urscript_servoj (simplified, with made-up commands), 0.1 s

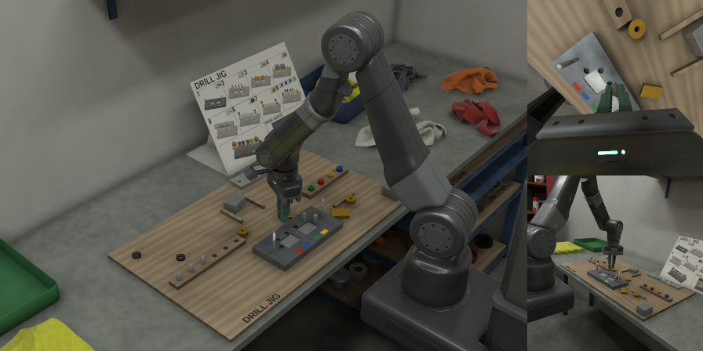R joints -13 40 102 0 38 -52, 485 31 85, 0 0 -100, 90 -43 0, 11. Torso joints 481. Base. Camera -458 1136 1163, 56 -62 -55, -74 -68 0
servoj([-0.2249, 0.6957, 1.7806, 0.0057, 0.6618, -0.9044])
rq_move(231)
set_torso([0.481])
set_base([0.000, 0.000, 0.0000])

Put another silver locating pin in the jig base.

servoj([-0.1689, 0.6930, 1.8083, 0.0022, 0.6432, -1.2969])
rq_move(255)
